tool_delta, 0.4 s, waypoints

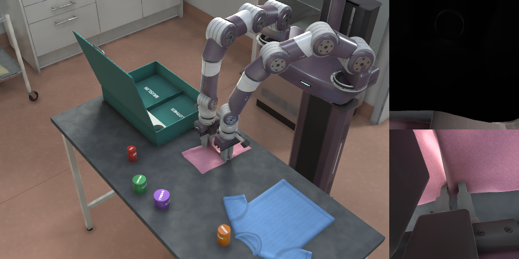R 48 1304 1388, 0 100 0, -82 0 -57, 15. L 125 1303 1304, -1 100 0, 82 0 58, 14. Base. Camera 1317, 0 66 75, 100 0 0

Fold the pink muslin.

R499499502500500500492 L500500503500500500494 B500500500
